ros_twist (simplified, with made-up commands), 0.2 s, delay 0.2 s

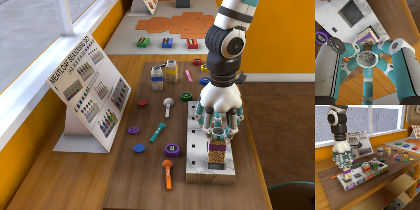R 509 182 157, 1 0 -100, 15 99 0, 31, tips 0 -26 146, 24 -7 145, 13 19 145, -12 19 145, -22 -7 145. Base. Camera 671 838 660, -1 -85 -53, -100 4 -4

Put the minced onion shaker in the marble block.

twist: {linear: {x: 0.000, y: -0.002, z: 0.001}, angular: {x: 0.00, y: 0.00, z: 0.00}}
gripper: {position: 0.015}
thumb: {thumb_x: 0.000, thumb_y: 0.000, thumb_z: 0.000}
index: {index_x: 0.000, index_y: 0.000, index_z: 0.000}
middle: {middle_x: 0.000, middle_y: 0.000, middle_z: 0.000}
ring: {ring_x: 0.000, ring_y: 0.000, ring_z: 0.000}
little: {little_x: 0.000, little_y: 0.000, little_z: 0.000}
cmd_vel: {linear: {x: 0.000, y: 0.000}, angular: {z: 0.00}}
